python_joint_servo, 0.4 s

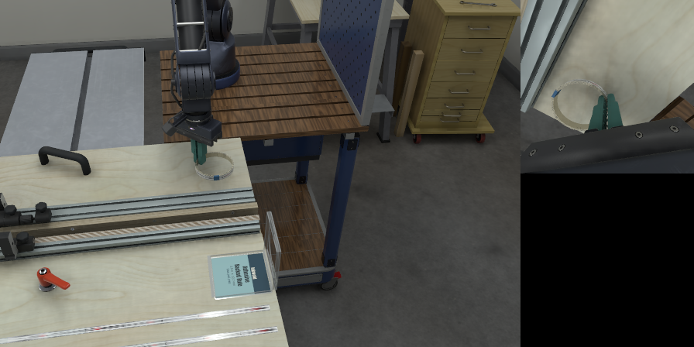R joints -71 22 13 124 -9 34 40, 218 471 54, 0 0 -100, 76 -65 0, 4. Camera 258 1503 888, -14 -74 -65, -99 16 3
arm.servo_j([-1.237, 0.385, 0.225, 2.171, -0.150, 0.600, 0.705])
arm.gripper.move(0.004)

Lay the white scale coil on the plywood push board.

arm.servo_j([-1.237, 0.400, 0.215, 2.220, -0.163, 0.538, 0.711])
arm.gripper.move(0.000)
